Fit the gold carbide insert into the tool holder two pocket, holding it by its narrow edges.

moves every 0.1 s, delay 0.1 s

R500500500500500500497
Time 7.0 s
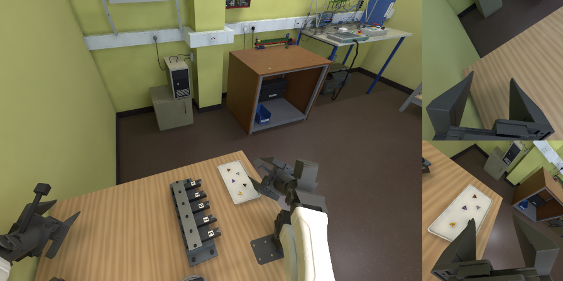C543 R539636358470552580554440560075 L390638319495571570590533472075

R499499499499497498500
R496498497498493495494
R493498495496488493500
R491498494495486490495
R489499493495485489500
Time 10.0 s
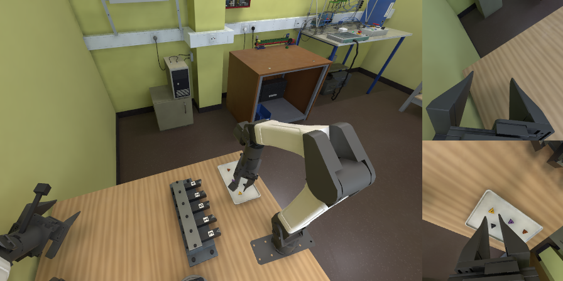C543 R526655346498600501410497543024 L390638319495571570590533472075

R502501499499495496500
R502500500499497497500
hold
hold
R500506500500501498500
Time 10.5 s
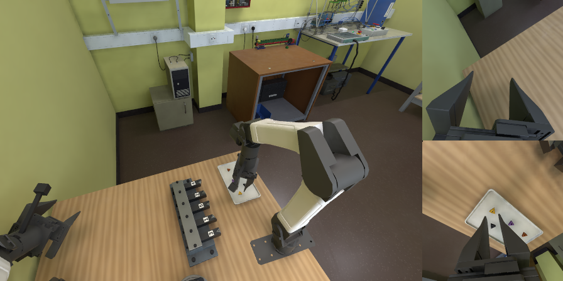C543 R526655346500600500408500540024 L390638319495571570590533472075

R500513500501503498500
R502516499501504498500
R503516498500504498500
R503514499500503498500
R502512499500502498500
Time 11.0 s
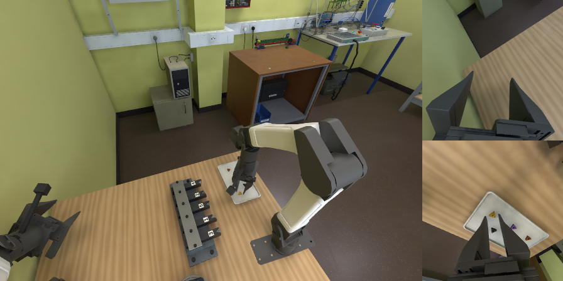C543 R526660346501600501411500545024 L390638319495571570590533472075

R502509499500502498500
R502508500
R502506500501502498500
hold
hold
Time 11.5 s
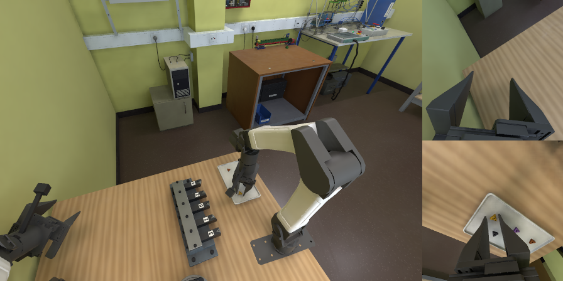C543 R526662346502600502412501547024 L390638319495571570590533472075

R501503501500500499500
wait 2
R500501504501500500500
R500500507
R500500508
R500500508502500501500
R499500506502500501500
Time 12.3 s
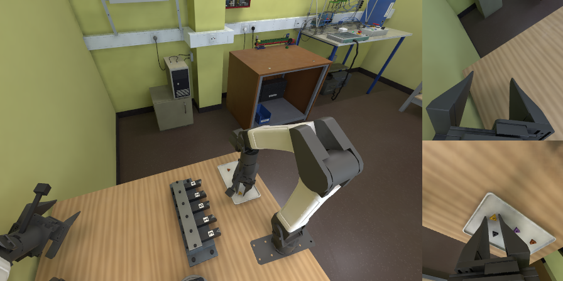C543 R527663347502600501412501547024 L390638319495571570590533472075

R499500505
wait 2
R499499502501500500497
R499499500500500500497
R500499501500500500497
R500499501501500500497
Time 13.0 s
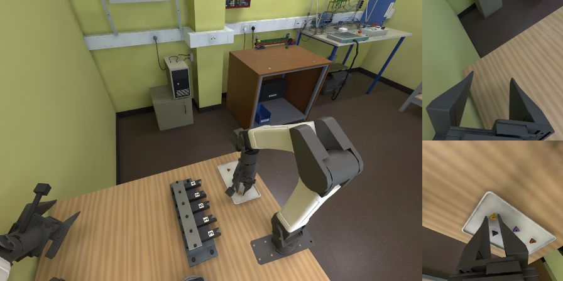C543 R527663347502600501412501547020 L390638319495571570590533472075

R499499501501500500497
R500499501500500500497
R500499500500500500497
R499499501500500500497
R500499501500500500497
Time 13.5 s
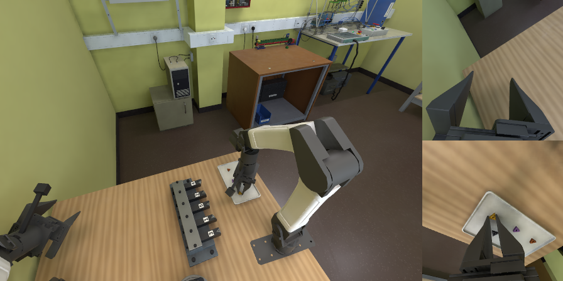C543 R526663347502600501412501547013 L390638319495571570590533472075

hold
R499499501501500500497
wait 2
R497492500500501501500
R493484499501502502500
R485477499502503502500
R476474498
R468477497501503502500
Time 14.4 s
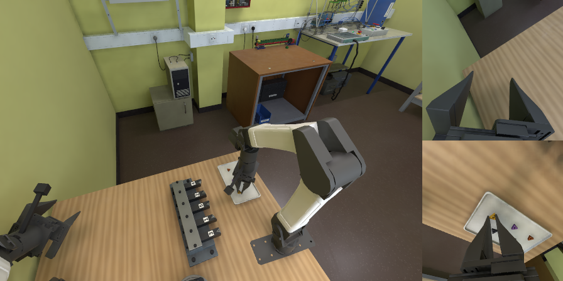C543 R523658346502600502413501549013 L390638319495571570590533472075

R462481496500503501500
R457485496500503500500
R455489497500503500500
R458493497500503499500
R463497497500503499500
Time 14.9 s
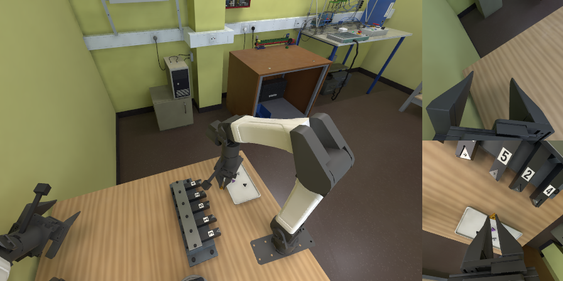C543 R504650345500600504415498553013 L390638319495571570590533472075

R470500499501503500500
R477502501502503501500
R486505501501502500500
R493508500501501499500
R496507501
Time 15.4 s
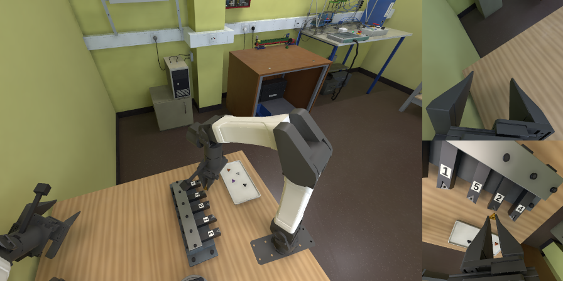C543 R493651344499600504417497556013 L390638319495571570590533472075

hold
R499504501500501499500
hold
hold
R500503496498499499500
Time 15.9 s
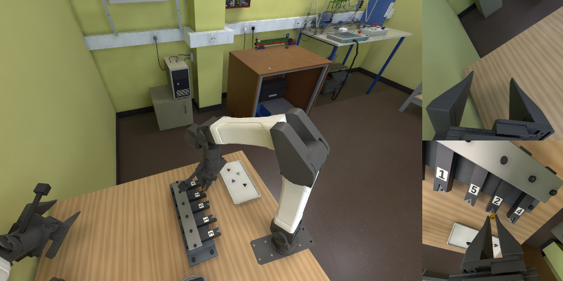C543 R492651344499600505417497556013 L390638319495571570590533472075

R500502491496498500500
R500502490495498500500
R500502492496498500500
R500503493
R501503493497498499500
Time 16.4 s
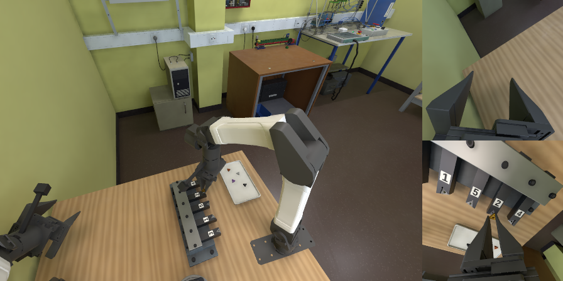C543 R491651342498600502417497555013 L390638319495571570590533472075

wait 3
R500502496498499500500
R499500497499500500500
R499500497
R500501498
R501504498498500499500
R502508498497500497500
R503510497
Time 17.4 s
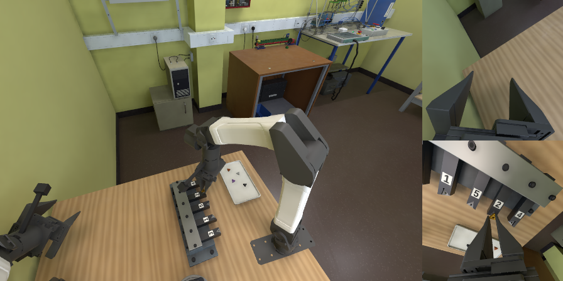C543 R491652342498600501417498555013 L390638319495571570590533472075

R502508497497499497500
hold
hold
R501506499499500499500
R500507500
R501508500499500499500
R501508499
hold
hold
hold
R501507500
hold
R501508499
hold
hold
R501508499
R500507499
R501508499
hold
hold
hold
R501507498
R501508498
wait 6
R500509498
hold
hold
R501508499
hold
hold
R500509498
hold
hold
R500508499
R500507499
R500508499
hold
hold
R501503501501500499500
R502499503502500499500
R502498503
hold
R500502502501500499500
R501505501500500498500
R502507501499500497500
R502507501
hold
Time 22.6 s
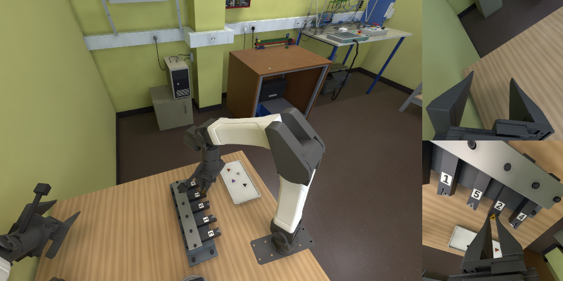C543 R492653342500600500417500555013 L390638319495571570590533472075

hold
R502502502501500498500
R501497503503500500500
R501496504
R502496503503500500500
R501496502
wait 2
R501500501501500500500
R501504499499500499500
R501505498499500498500
R501506499499500498500
R501506500499500498500
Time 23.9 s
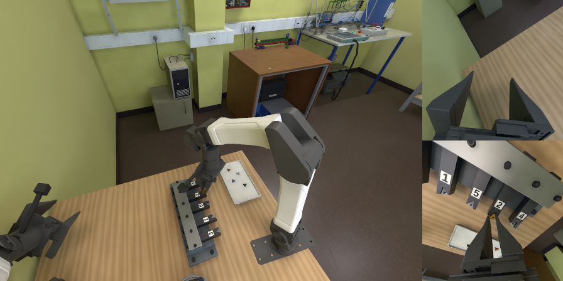C543 R492653342500600500417500555013 L390638319495571570590533472075

R501506500
hold
hold
R501503499499500499500
R500501499500500500509
R499501499
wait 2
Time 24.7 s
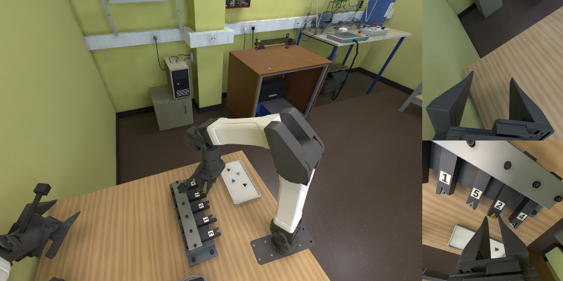C543 R492653342501600500417500555022 L390638319495571570590533472075

R500500500
R500497500
R500492499501500501506
R500482499504500505500
R500469499507500511510
R507458494509500515500
R515456489509499515507
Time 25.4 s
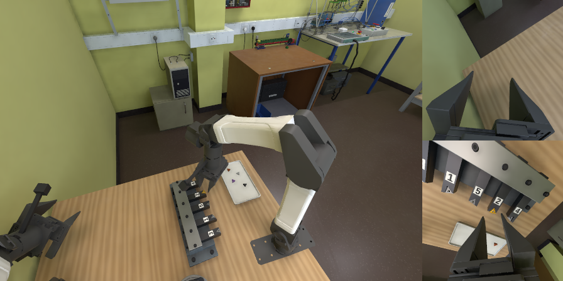C543 R492643342489599508417487555034 L390638319495571570590533472075

R517464489509500515500
R515477489508500513500
R510490492504499509500
R504496496
hold
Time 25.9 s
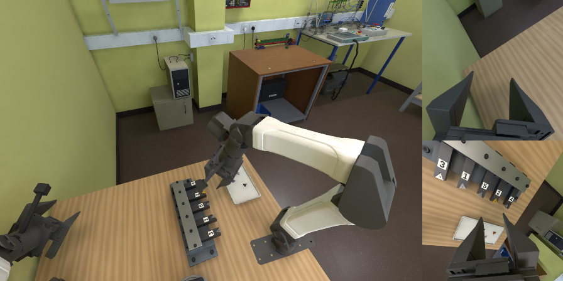C543 R498632338473595518421468552041 L390638319495571570590533472075

hold
hold
hold
hold
hold
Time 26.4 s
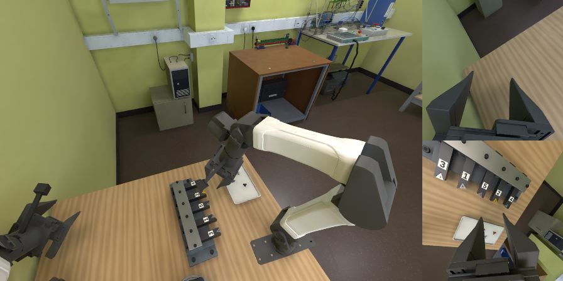C543 R498632338473595518421468552041 L390638319495571570590533472075

hold
hold
hold
hold
hold
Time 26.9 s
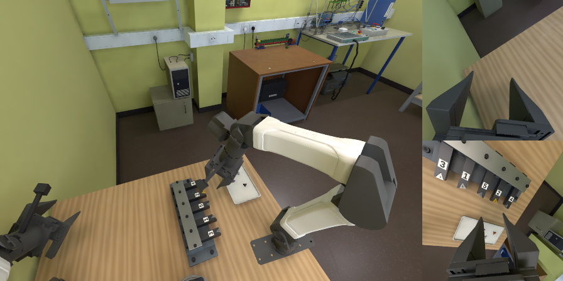C543 R498632338473595518421468552041 L390638319495571570590533472075

done
